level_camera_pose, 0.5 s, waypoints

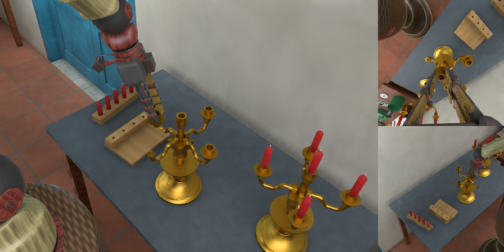R -64 608 681, 29 96 0, 1 0 100, 25. Base. Camera 1700, 3 70 72, 100 -4 0
R484652420529596500501500600025 B500500500

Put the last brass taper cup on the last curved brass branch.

R481660407529596498502501600000
